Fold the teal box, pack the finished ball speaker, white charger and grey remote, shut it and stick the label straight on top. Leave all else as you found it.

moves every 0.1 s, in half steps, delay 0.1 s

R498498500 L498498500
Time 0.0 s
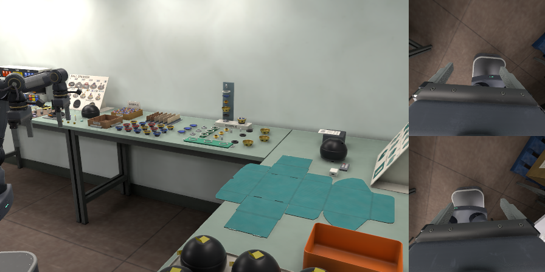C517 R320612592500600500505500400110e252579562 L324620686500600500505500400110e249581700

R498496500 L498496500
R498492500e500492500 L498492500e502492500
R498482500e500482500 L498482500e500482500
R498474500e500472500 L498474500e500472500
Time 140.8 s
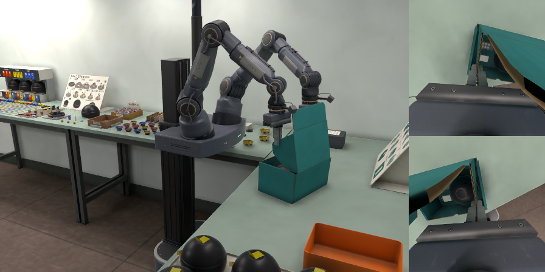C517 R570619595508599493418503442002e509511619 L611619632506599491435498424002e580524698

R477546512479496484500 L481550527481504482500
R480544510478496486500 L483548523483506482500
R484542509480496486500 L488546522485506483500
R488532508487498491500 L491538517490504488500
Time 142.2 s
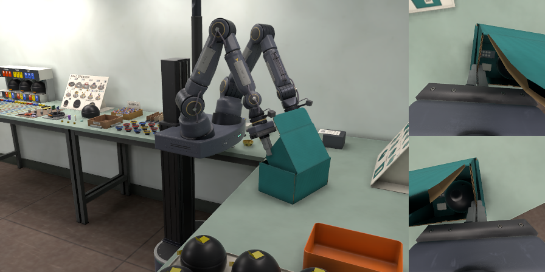C517 R565630598532589468423504437002e517510641 L607630637530589467430497428002e566516699

L498502500501500504500
hold
hold
hold
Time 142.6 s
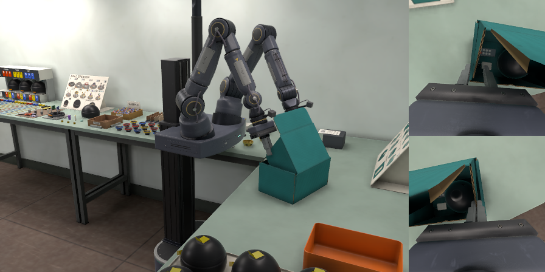C517 R565630598531590468423504437002e516509640 L607631638528591468431496428030e568516699

L498496502
L495484507500502498500
L491468515500504498500
L492454521497502504500
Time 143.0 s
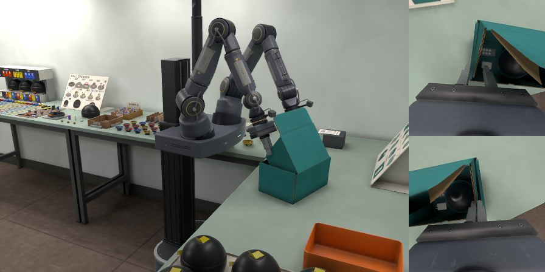C517 R565630598531590468423504437002e516509640 L607630638528591468430497429030e568515700

L497452526494500511515
L504466523488494518500
L509480516481488525500
L510486510481486527500
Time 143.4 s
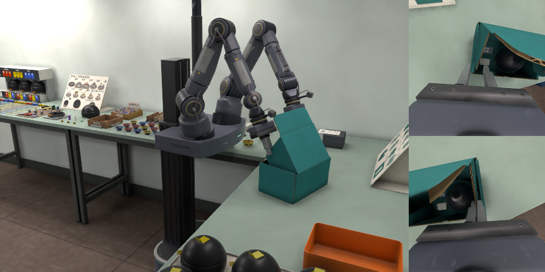C517 R565630598531590468423504437002e516509640 L606621643522591464431488428034e572512715

L513486509481488527500
L511486508480488529500
L509486508482488531500
L509486506484488532500
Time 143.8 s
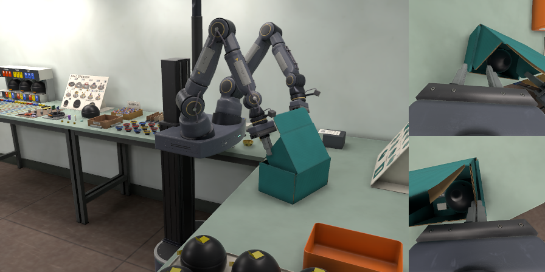C517 R565630598531590468423504437002e516509640 L609618645508587452443464426045e582516728

L509486506484488532500
R495508503503500505500 L507486505486488532500
L506484503486488532500
L506484501487490534500
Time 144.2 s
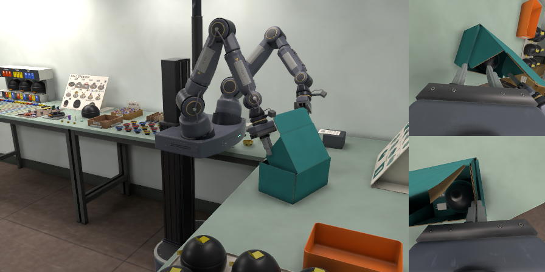C517 R565630598531590468423504437002e516509640 L611615646493581442461444427045e589522738

L506484501488490532500e529534530
L506482501490490533500
L504482501491492535500
R496506501 L502480498491494535500
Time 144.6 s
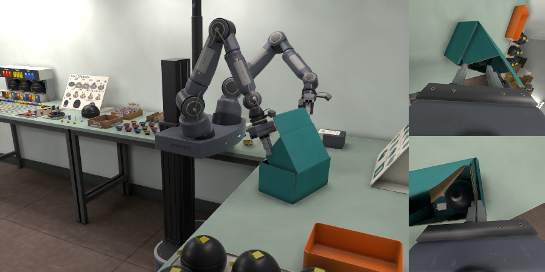C517 R565630598531589468423504437002e516509640 L613612647481573434480432430045e595528745

L503480496491494535500
L503480496493494535500
L503482494493494535500
L501480494495494536500
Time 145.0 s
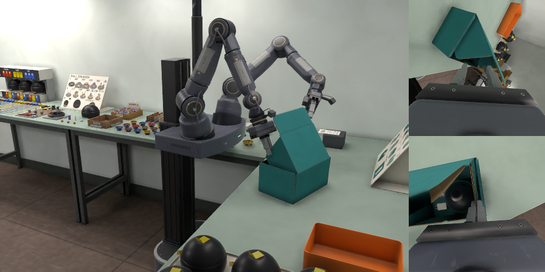C517 R565630598531589468423504437002e516509640 L614607646464560428505425435045e600534747

L499480494497496536500
L500478492497498536500
L500478492497498538500
L498478491497500536500
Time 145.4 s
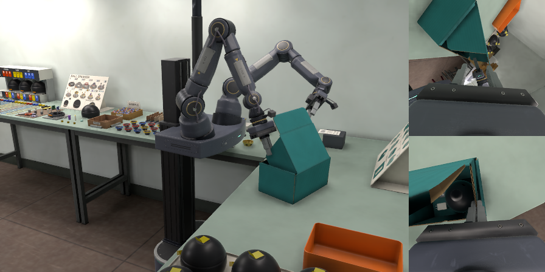C517 R565630598531589468423504437002e516509640 L615603645452546425528427438045e604540746

L498478489499502536500
L498476487499502536500
L496478487499502536500
L488482479500502533500
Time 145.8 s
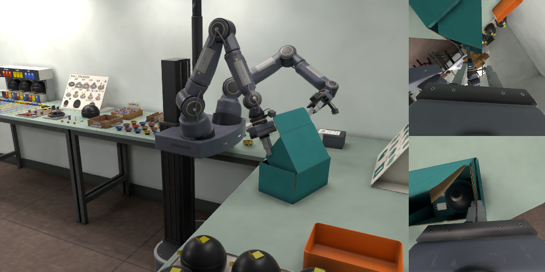C517 R565630598531590468423504437002e516509640 L615598643441530425546437438045e608546744

L479486470501502529460
L472494464501502516460
L468504465499500504460
L470506468
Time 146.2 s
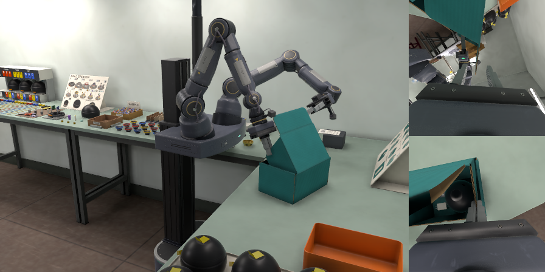C517 R565630598531590468423504437002e516509640 L611596637435518426557447437045e611551739

L476506475500500500467
L483502484
L493500495
hold
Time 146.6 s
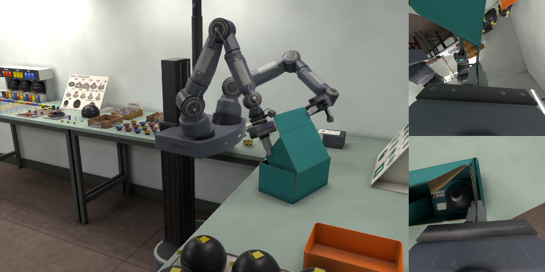C517 R565630598531590468423504437002e516509640 L607597632435517426557447438002e611552737

hold
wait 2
R498506502503500505529
hold
hold
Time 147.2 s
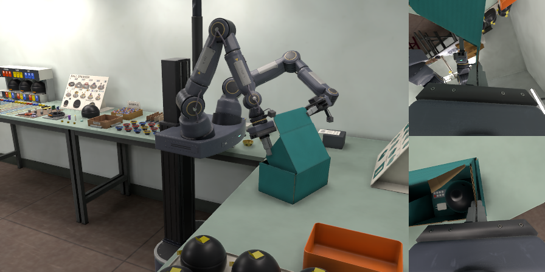C517 R565630598531589468423504437002e516509640 L607597632436517425558447438001e612552737

hold
hold
hold
hold
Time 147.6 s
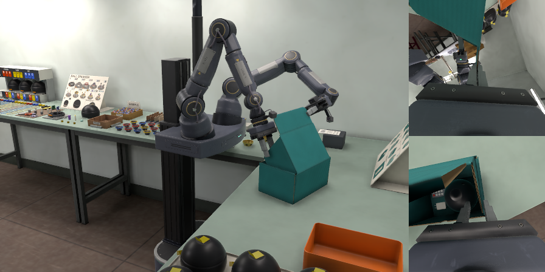C517 R565631598529590469423504437031e516510639 L607597632436517425558447438001e611552737

hold
R493490503
R487476506500498502500
R471460501498490502500 L492502498499500496500
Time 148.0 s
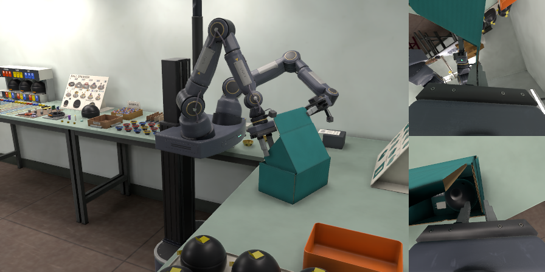C517 R564630599529591469423503437031e515509639 L607597632436517425558447438001e611551737

R453448489498480502500 L492504500493500493500
R438456472498474502520 L489506502488502488500
R428474450500468502500e384494427 L487508504481502480500
R439488448501464504540e405506431 L487510504474500475500
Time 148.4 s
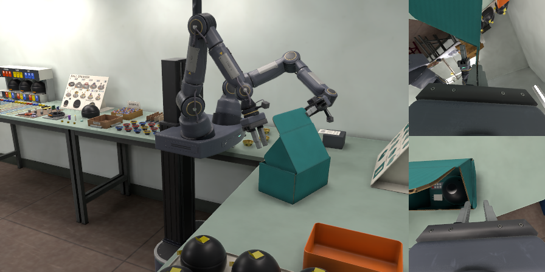C517 R556621596532590472431502427031e495504632 L607597632437516424555441441001e612552738

R457492457503462505540e431512446 L489512506471500472500
R484494477505462507540 L489514506471502472500
R502496490504464511540 L489516506471500472500e510536524
R510500500506464513538 L489516506471500472500e510538524
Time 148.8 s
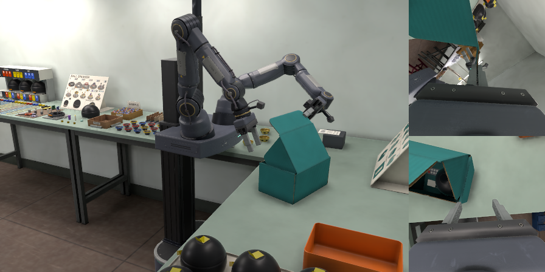C517 R547619587535592483453502412072e480506620 L605599634439513422542421455001e613556744

R512500500506464513500 L489516504471500472500e510540522
R512498500506464513500 L489516504469500472500
R512500500506464511500 L489516504471500472500
R512500500508464512500 L489516504471500472500
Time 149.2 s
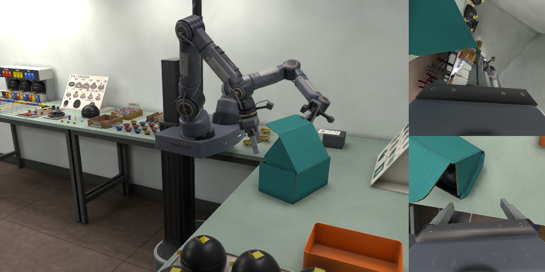C517 R550619587527596497481502402110e484507616 L604603636442507419523406476001e614564749

R510498500508466514500 L489516502469500472500
R510498500506466513500 L489518504469500472500
R512498500506464511500 L489518502469500472500
R511498498506464511500 L491518502469500472500
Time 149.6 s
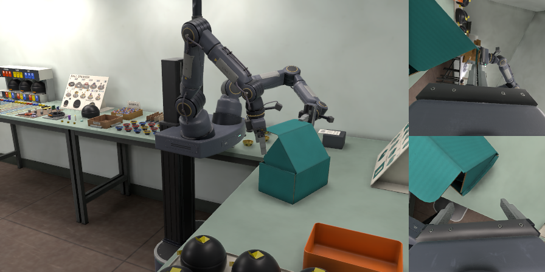C517 R553619587517598508507507400110e490510612 L602606637442501418503400496001e615573753

R511498498506466511500 L492518500470500474500
R510498500506466513500 L491518502468500474500
R510498500508466514500 L492518500469500472500
R511498498508466512500 L492518500469500472500
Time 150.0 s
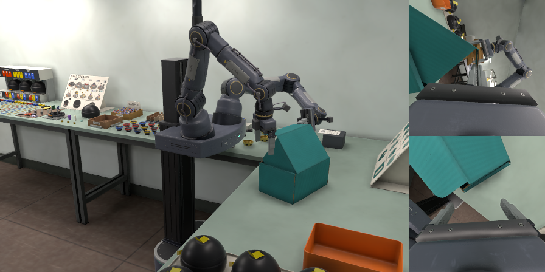C517 R556618587505599516532513406110e497513608 L602610638442495419484403518001e616583755

R509498496506466511500 L492518500468500474500
R509496498506466511500 L492518500468500474500
R511496498506464511500 L492518498468500474500
R521498508506468511500 L492516498468500474500
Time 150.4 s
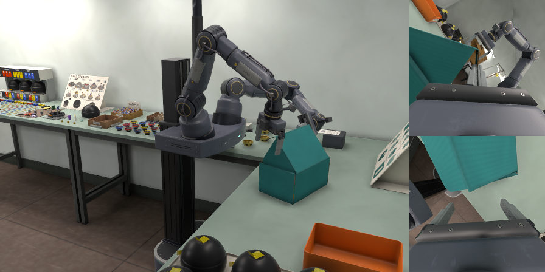C517 R559618587491598520553522418110e504517605 L601614638440490420465414537001e616593756

R541500528504474509500 L494516499470500474500
R562500550503482507500 L494514499474500479500
R573502565 L494510499481500484500
R578502572 L494504499488502490500
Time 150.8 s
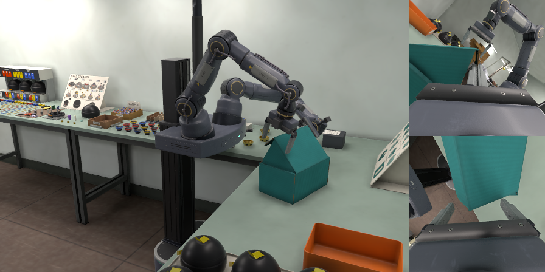C517 R570618594481596521565528429110e515521605 L601618638438486423452429552001e615601755

R576502572
R566506561
R548510546 L492498498496500499500
R528516526
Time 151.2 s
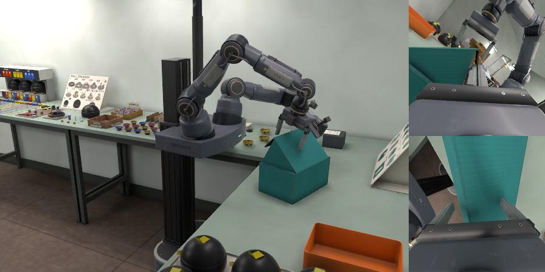C517 R585619608481596520565528429110e526525609 L601618638438485423450432554001e614603754

R508524510
R500522502
L494498499
hold
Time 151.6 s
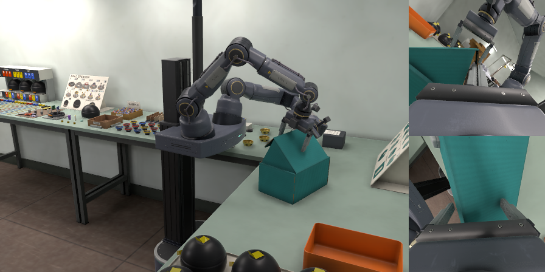C517 R588623611481596520565528429110e531528610 L601618638438485423449433554001e614603754

hold
L494498499498502500511
hold
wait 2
L494498497498500500500
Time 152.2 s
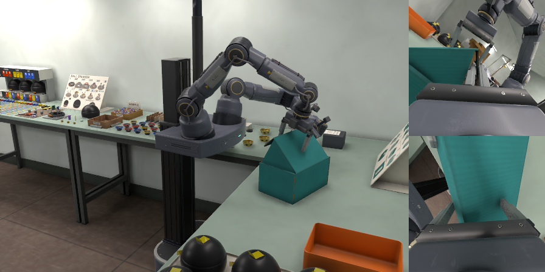C517 R588623611482596520565527429110e530528610 L601618638437485423450433554012e614603754

hold
hold
hold
L503500507
L510500514
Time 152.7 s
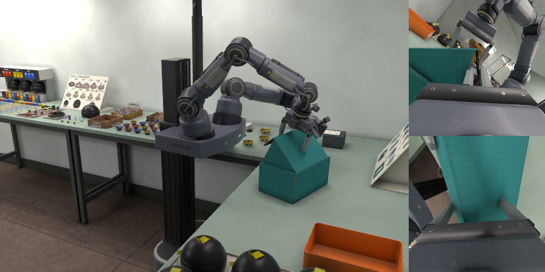C517 R588623611482596520565527429110e530528610 L601618638438484424450433555012e614604754

L516502523
L522504533
R498506498498500500489 L524504535
R501514494496500497500 L519502530
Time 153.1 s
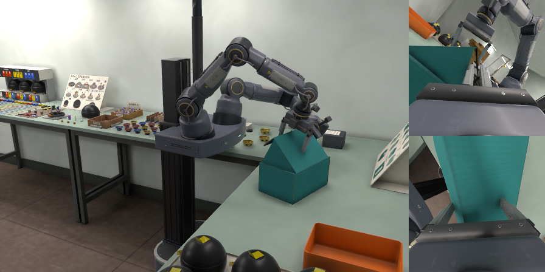C517 R588623611482596520565527429110e530528610 L605619643438484423450433555012e614603757

R502522492493500493487 L511502518
R502530492488500490500 L505500507
R499532496486500487500
R491532506486500487500
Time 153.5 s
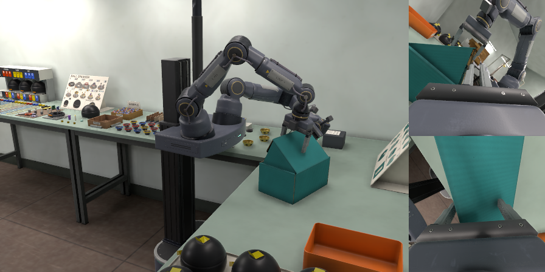C517 R589626610489599512567517427097e530527612 L607619647438484423450433555012e613603759

R489534506485500485500 L498500498
R488534508486500487500
R489532506488500490505
R488532508491500492500
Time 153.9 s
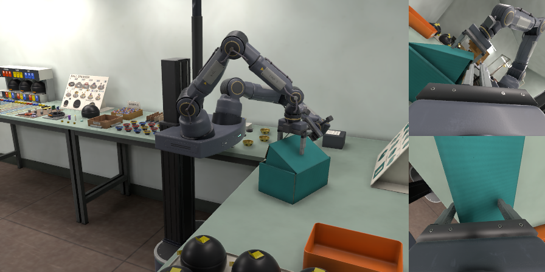C517 R588631611500600500568500426097e527522616 L607620647438484423450433555012e613603759

R488530510493500495500
R486526511497500495500
R486520511500500498500
R491514506502500502493
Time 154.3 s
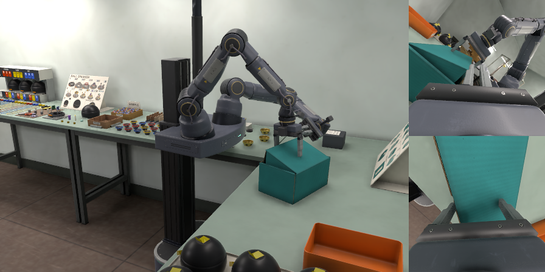C517 R586635612508599492567488427102e527520621 L607620647438484423450433555012e613603759

hold
R493508503
hold
hold
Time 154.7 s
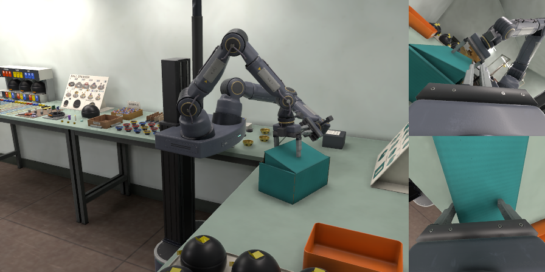C517 R586636613508599491567488427096e528520622 L608620647438484423450433555012e613603759

hold
hold
hold
L498498498
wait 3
R490490510509498508504 L505502515504498503522
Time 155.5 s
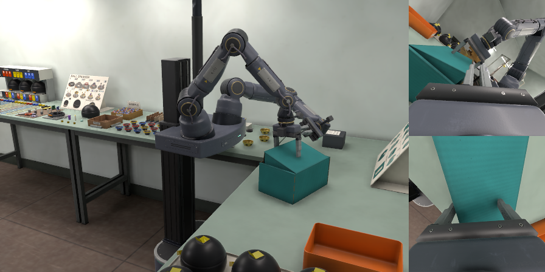C517 R585636613509599491567487427096e528520622 L608619647438484423450433555012e613603759

R481474523512498510500 L514506535507494503500
R469460547514500511500 L525510562513488507500
R457454563512500510500 L533514584516484511500
R451468574 L538518597518482514500
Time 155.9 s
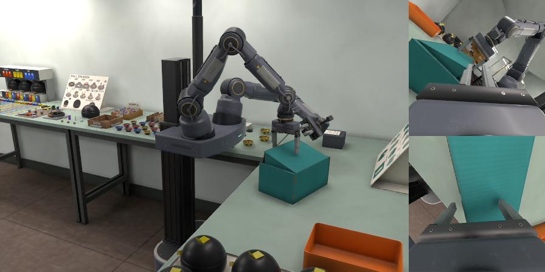C517 R582632618503600497567495426100e524518621 L611621654442487420449429549030e611600766

R452492568504500503500 L540518597518482514500
R467520545e502494523 L543518596518482514500
R484540519 L543518596518480514500
R493550507 L543520596518480514500
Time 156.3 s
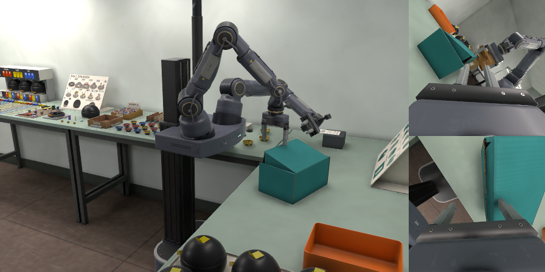C517 R573629631500600500568500426101e519514626 L620625675455492411452418531034e603594782

R496548501 L540518597515480515500
R498538500 L542518600515480515500e463482542
R500526498 L544518600515480515500e464482538
R500516498 L543516596513480515500e470484531
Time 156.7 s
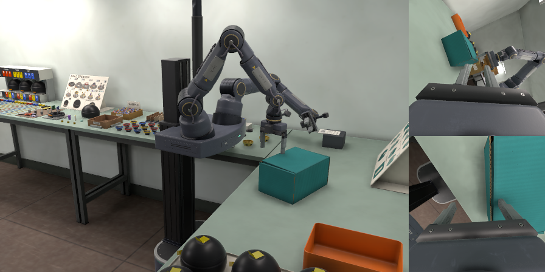C517 R573638632500600500568500426100e526517627 L628629694468498405457411516034e594588793

R500514498 L542518598513478517500
L542518598513478517500
L542520598511478516500
R500504498 L542518598511478516500
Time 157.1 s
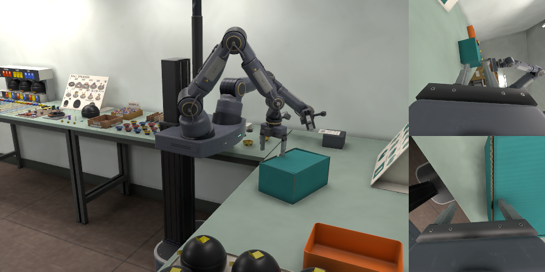C517 R573641632500600500567500426100e528518627 L639634718485506401469405499034e588584798

L544518602511476516500
L542516598509476516500
L542518598507478516500
L544518602507476516500
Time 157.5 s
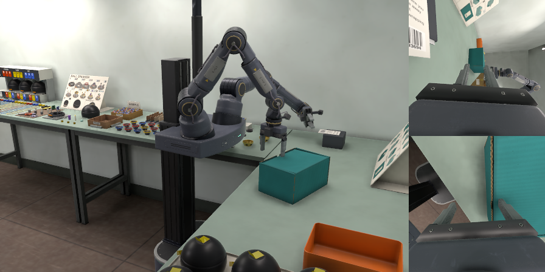C517 R573641632500600499567499426100e528518627 L648638740501513401482402487034e584584801

L542518600507476516500
L541518595507476516500
L542516591505476515500
L530512569504482511500
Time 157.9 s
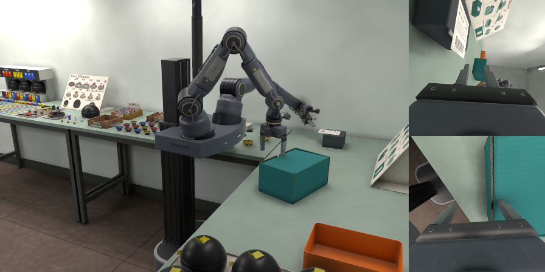C517 R573641632500600499567499426100e528518627 L656642760514518403495402481034e584588801

R498500500500500500500 L500500500500500500500
hold
hold
hold
